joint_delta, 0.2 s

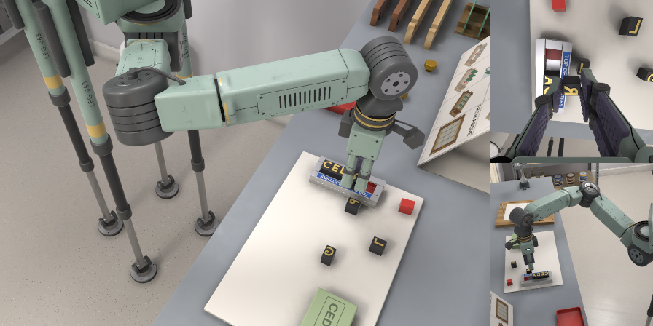R joints 41 112 -81 96 -67 96 31, 715 95 90, 0 -1 -100, 45 -89 0, 23. Torso joints 590. Base. Camera 996 -419 786, -48 42 -77, 66 75 0

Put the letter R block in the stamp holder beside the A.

R462505486491501485590495 B500500500
